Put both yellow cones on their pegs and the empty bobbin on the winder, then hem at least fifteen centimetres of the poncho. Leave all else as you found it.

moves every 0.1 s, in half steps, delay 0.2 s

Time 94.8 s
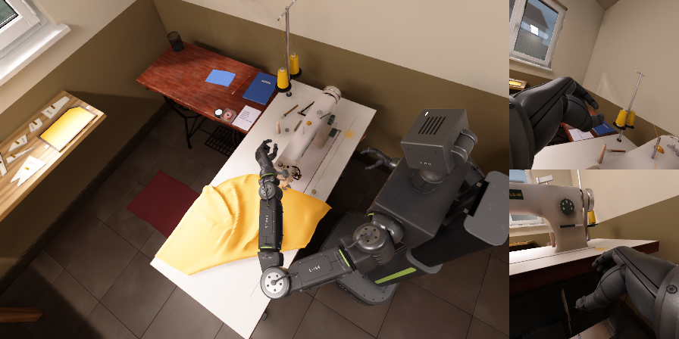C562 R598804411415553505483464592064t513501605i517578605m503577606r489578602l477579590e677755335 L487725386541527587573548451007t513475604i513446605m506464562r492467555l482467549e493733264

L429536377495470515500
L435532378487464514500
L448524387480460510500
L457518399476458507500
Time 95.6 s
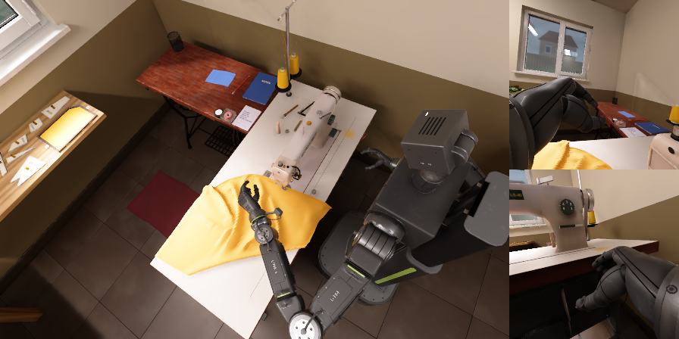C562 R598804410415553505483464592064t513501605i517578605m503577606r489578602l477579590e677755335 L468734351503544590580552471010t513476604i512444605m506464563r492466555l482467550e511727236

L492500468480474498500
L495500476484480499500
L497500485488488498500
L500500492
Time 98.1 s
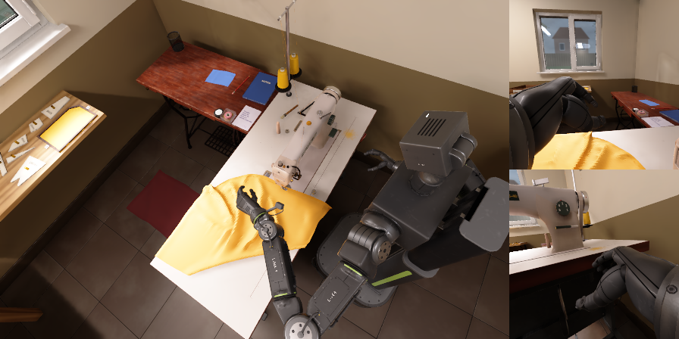C562 R603804407416553513492464593064t513501605i517578605m503577606r489578602l477579590e673755322 L465734353495557582583548471010t513476604i512444605m506464563r492466555l482467550e500721238

B502532427
B503534423
B504535421
B503535420
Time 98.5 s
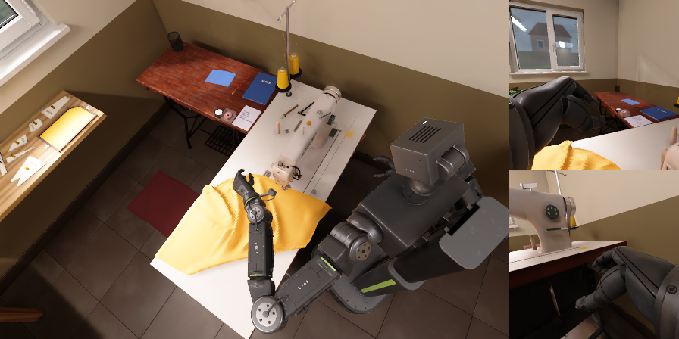C562 R610804399420553527508464593064t513501605i517578605m503577606r489578602l477579590e666755305 L465734369509557582577548457010t513476604i512444605m506464563r492466555l482467550e482721249

B503534421
B503533424
B503531429
B502528436
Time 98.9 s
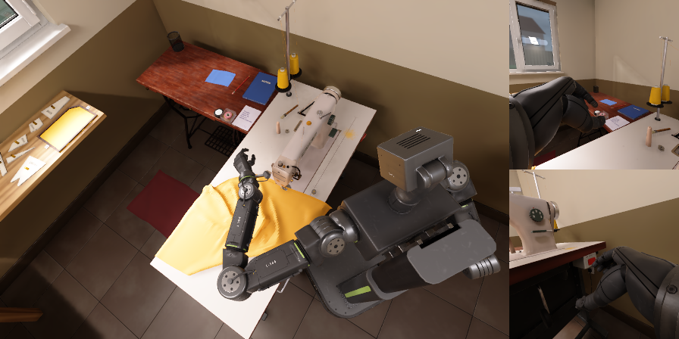C562 R617804384430553547532464588064t513501605i517578605m503577606r489578602l477579590e645755277 L469734394530557576563548439010t513476604i512444605m506464563r492466555l482467550e452721276

B502524444
B501520453
B501516464
B500511475
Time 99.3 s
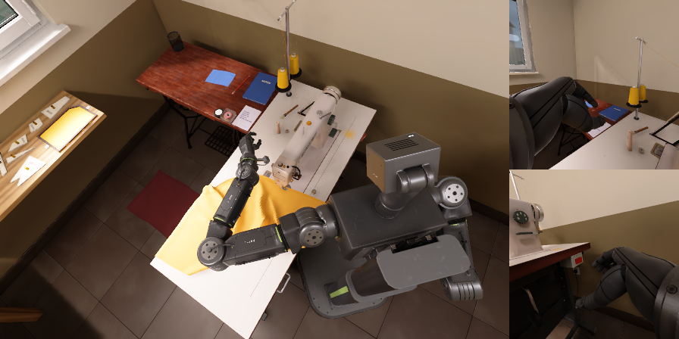C562 R620804375438553558546464581064t513501605i517578605m503577606r489578602l477579590e632755266 L476734408543557570552548429010t513476604i512444605m506464563r492466555l482467550e441721292

B500505487
hold
hold
hold
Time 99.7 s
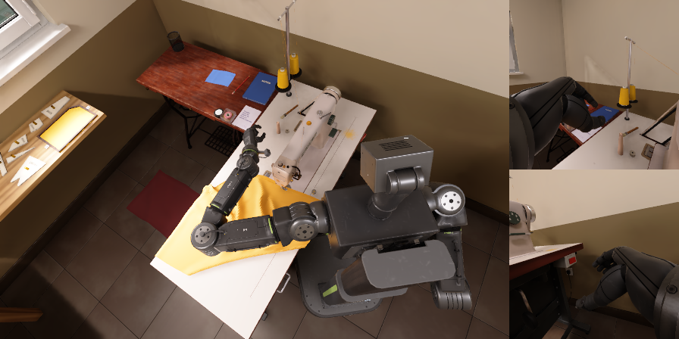C562 R621804370443553563552464577064t513501605i517578605m503577606r489578602l477579590e624755261 L480734415548557567546548425010t513476604i512444605m506464563r492466555l482467550e436721302

hold
L500500500502500500500t500501500
L504494503507504506500t500507500i500494500
L506488509516510513500
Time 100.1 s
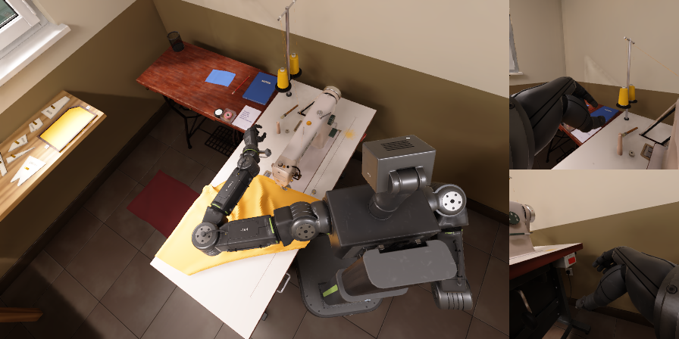C562 R621804370443553563552464577064t513501605i517578605m503577606r489578602l477579590e624755261 L480734415548557567546548426010t513477604i512444605m506464563r492466555l482467550e436721301

L507486516524514521500
L509486524529516526500t500502500
L510490531528516532500
L513494537525516536500
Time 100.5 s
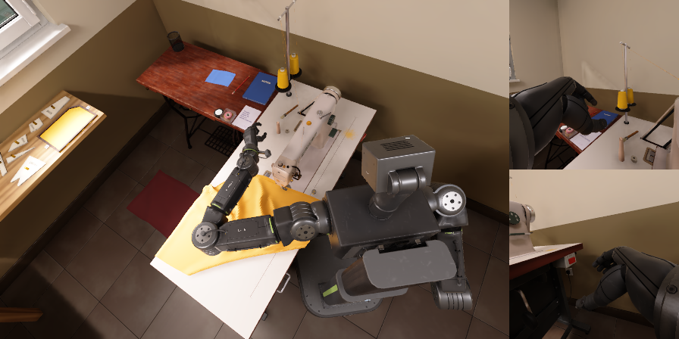C562 R621804370443553563552464577064t513501605i517578605m503577606r489578602l477579590e624755261 L480733416547555569540556427019t513483604i512439605m506464563r492466555l482467550e436721302

L514498544518516540500
L516502550514514542500
L519508555509512545500
L522512560503512546500
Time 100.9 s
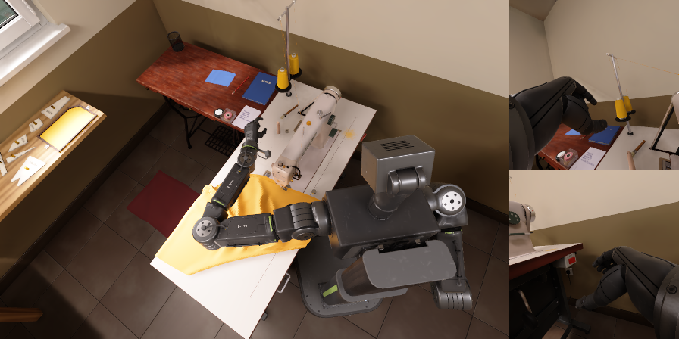C562 R621804370443553563552464577064t513501605i517578605m503577606r489578602l477579590e624755261 L482732423543554572519573434019t513483604i512438605m506464563r492466555l482467550e436724310

L524514560499512547500
L525514558492510547500
L526516554488510547500
L526516552484510546500
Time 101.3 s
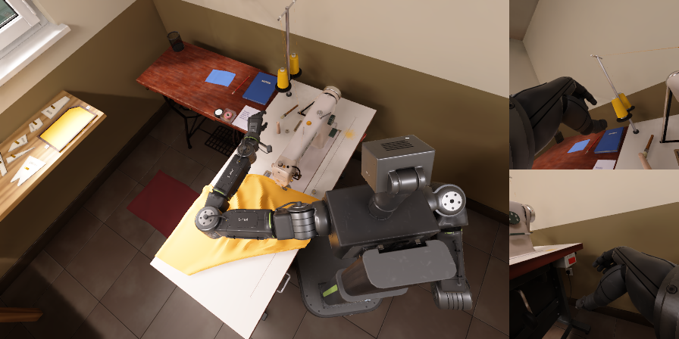C562 R621804370443553563552464577064t513501605i517578605m503577606r489578602l477579590e624755261 L484734431534561571498576435019t513483604i512438605m506464563r492466555l482467550e437725318

L527516548481512545500
L527516546479512545500
Re500500500 L528514543477514542500e522430572
L529514539477514542500e527428569
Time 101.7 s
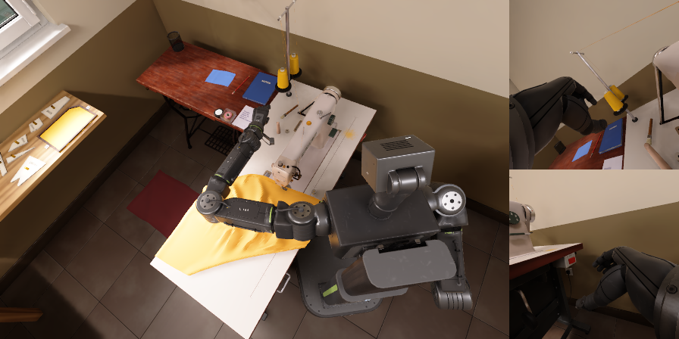C562 R621804370443553563552464577064t513501605i517578605m503577606r489578602l477579590e624755261 L488738441520575563474566430019t513483604i512438605m506464563r492466555l482467550e439716333

L528512534475516540500
L527512530474516539500
L527510528472518537500
L527510526472518537500
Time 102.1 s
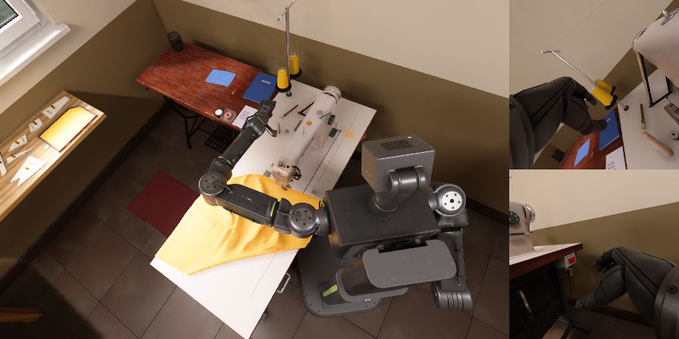C562 R621804370443553563552464577064t513501605i517578605m503577606r489578602l477579590e624755261 L492741447506586551455548425019t513483604i512438605m506464563r492466555l482467550e443704344

L530510523472520535500
L529510518473520533500
L530510514472520529500
L528510512474520527500
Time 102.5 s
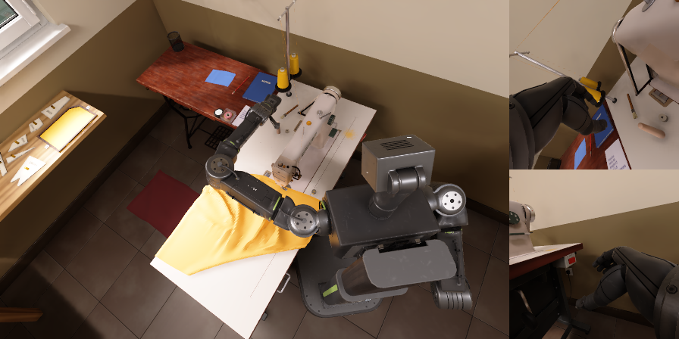C562 R621804370443553563552464577064t513501605i517578605m503577606r489578602l477579590e624755261 L496743452492592537439525425019t513483604i512438605m506464563r492466555l482467550e451697355

L525514509477518522500
L521518506482516517500
L514514503490510510500
hold
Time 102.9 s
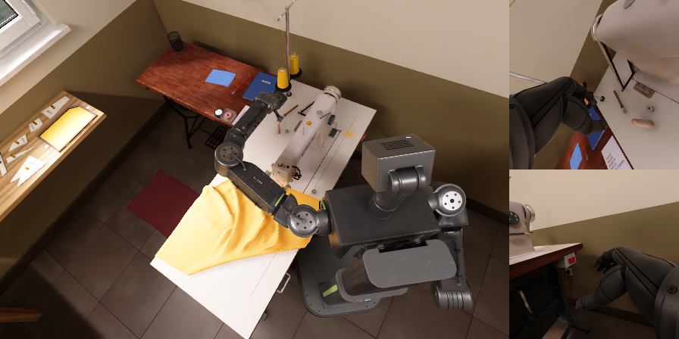C562 R621804370443553563552464577064t513501605i517578605m503577606r489578602l477579590e624755261 L499746454482595525429505430019t513483604i512438605m506464563r492466555l482467550e457696362

hold
hold
hold
hold
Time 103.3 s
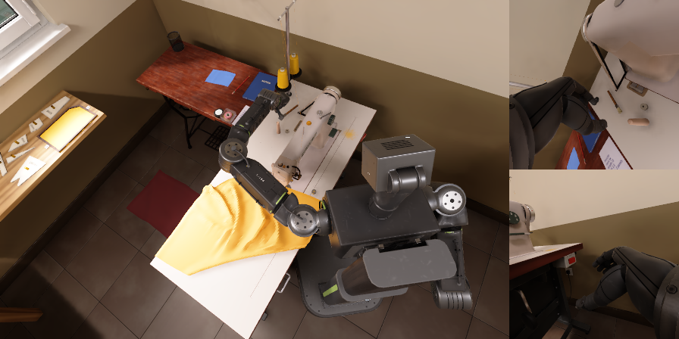C562 R621804370443553563552464577064t513501605i517578605m503577606r489578602l477579590e624755261 L500747454480595522427500432019t513483604i512438605m506464563r492466555l482467550e459696364

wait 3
L510524502
L517552508e515514517
L525580509
L527594510
L523602507
